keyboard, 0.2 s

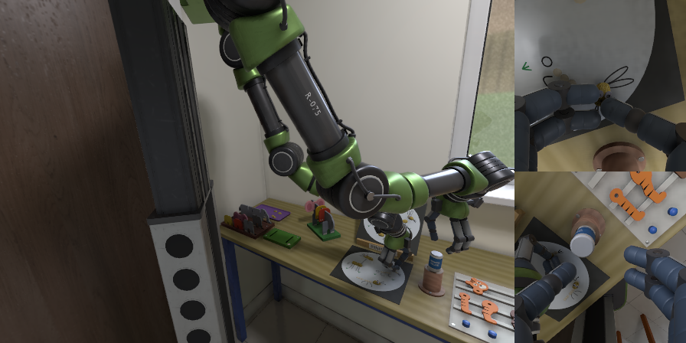R 487 418 577, 0 100 0, 12 0 -99, 43, tips 0 -31 146, 12 30 147, -12 30 147. L 422 582 682, 0 100 0, 94 0 34, 0, tips 0 9 130, 12 -9 131, -12 -6 129. Base. Camera 1381, -3 27 96, 100 9 0

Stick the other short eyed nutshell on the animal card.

L> index 0 -1 1
